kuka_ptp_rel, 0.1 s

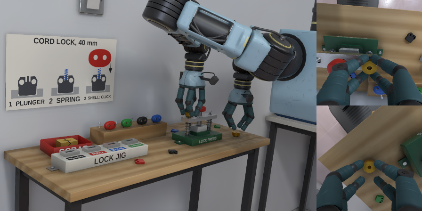R joints 88 37 -98 127 -97 84 -144, 332 -77 41, 0 0 -100, 57 82 0, 18, tips 19 -17 131, 19 17 131, -19 17 131, -19 -17 131. L joints 120 45 -119 125 -76 73 166, 376 143 103, 0 0 -100, -6 100 0, 2, tips 18 10 131, 19 -9 132, -19 -9 131, -19 9 132. Torso joints 643. Base. Camera -417 1114 360, 68 -71 -19, -71 -70 9

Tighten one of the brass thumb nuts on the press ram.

R: GRIP(18.3)
L: PTP_REL {A1 -0.02, A2 0.00, A3 0.05, A4 0.02, A5 -0.01, A6 0.03, A7 0.04}
L: GRIP(0.0)
L: SET_thumb({thumb_x 0.0, thumb_y -2.8, thumb_z -1.1})
L: SET_index({index_x 0.0, index_y 4.3, index_z -2.1})
L: SET_middle({middle_x 0.0, middle_y 4.4, middle_z -2.3})
L: SET_ring({ring_x 0.0, ring_y -4.4, ring_z -2.2})
